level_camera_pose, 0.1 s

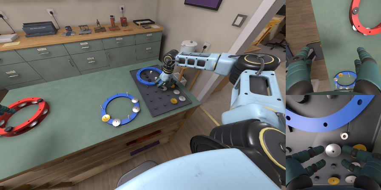R 151 474 482, 0 100 0, 93 0 37, 35, tips 19 -26 110, 19 25 110, -19 26 110, -19 -25 110. L -477 297 114, 0 100 0, -24 0 97, 112, tips 19 66 131, 19 -66 131, -19 -66 131, -19 66 131. Base. Head -26 49. Camera 496, 0 76 65, 100 0 0
R538619371500600500593500537035t500500500i500500500m500500500r500500500 L381574278500600500476500597112t500500500i500500500m500500500r500500500 B500500500 E500500

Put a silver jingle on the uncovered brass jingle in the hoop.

R538624370500600500593500537036 L381574279500600500476500597112
